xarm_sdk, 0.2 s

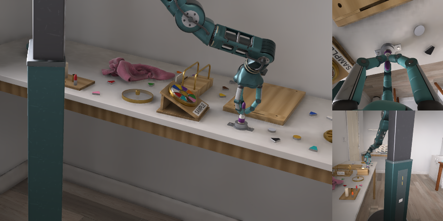R 541 -10 69, -1 2 -100, 14 -99 -3, 7, tips 0 -11 152, 10 6 152, -11 6 152. Base. Camera -106 -1676 761, 20 90 -38, 98 -18 9
arm.set_servo_cartesian([540.6, -10.3, 69.0, -178.5, 0.2, 7.8])
arm.set_gripper_position(42)
arm.move_thumb(0.0, -11.5, 152.2)
arm.move_index(10.0, 5.8, 152.1)
arm.move_middle(-11.1, 6.4, 151.9)
base.move(0.0, 0.0, 0.0)

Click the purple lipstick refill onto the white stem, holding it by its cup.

arm.set_servo_cartesian([540.6, -10.4, 61.0, -178.6, 0.1, 7.8])
arm.set_gripper_position(0)
arm.move_thumb(0.0, 4.8, 143.4)
arm.move_index(-10.7, -6.0, 138.2)
arm.move_middle(9.7, -6.5, 137.2)
base.move(0.1, 0.0, 0.0)
